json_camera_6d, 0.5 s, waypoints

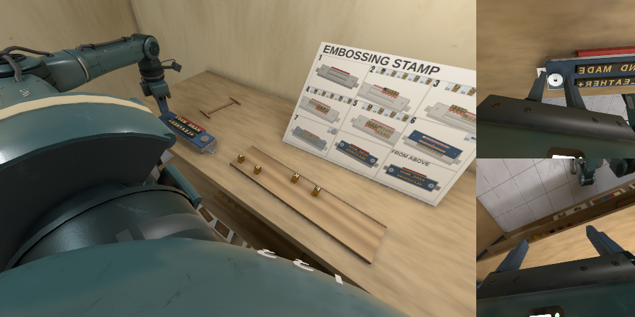R 438 299 -27, 0 68 73, -65 -55 52, 110. L -260 -165 696, -1 69 72, 54 61 -58, 34. Base. Head 49 47. Camera 442, 0 -68 -73
{"right": {"position": [0.438, 0.299, -0.027], "rotation": [-0.758, 0.475, -0.446, -0.652, -0.553, 0.519], "gripper": 0.110}, "left": {"position": [-0.260, -0.165, 0.696], "rotation": [0.839, -0.390, 0.380, 0.544, 0.609, -0.577], "gripper": 0.034}, "base": [0.000, 0.000, 0.000], "head": [0.861, 0.817]}

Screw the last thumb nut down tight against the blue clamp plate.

{"right": {"position": [0.438, 0.299, -0.027], "rotation": [-0.758, 0.475, -0.446, -0.652, -0.553, 0.519], "gripper": 0.110}, "left": {"position": [-0.260, -0.165, 0.696], "rotation": [0.842, -0.387, 0.377, 0.540, 0.611, -0.579], "gripper": 0.000}, "base": [0.000, 0.000, 0.000], "head": [0.861, 0.817]}
